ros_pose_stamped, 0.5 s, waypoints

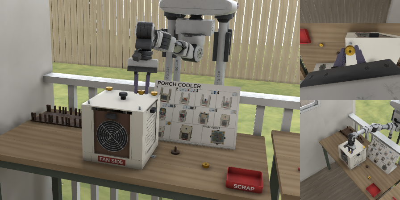R 950 -77 321, 10 -1 -99, 22 -97 3, 29. Base. Camera 2144 283 658, -92 -25 -29, -27 96 3
pose: {position: {x: 0.9505, y: -0.0768, z: 0.3212}, orientation: {x: 0.992, y: 0.113, z: 0.050, w: 0.010}}
gripper: {position: 0.0287}
base: {forward: 0.0000, left: 0.0000, turn_left: 0.000}

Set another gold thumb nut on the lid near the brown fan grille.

pose: {position: {x: 0.9528, y: -0.0814, z: 0.3058}, orientation: {x: 0.990, y: 0.132, z: 0.052, w: 0.013}}
gripper: {position: 0.0233}
base: {forward: 0.0001, left: -0.0002, turn_left: 0.000}
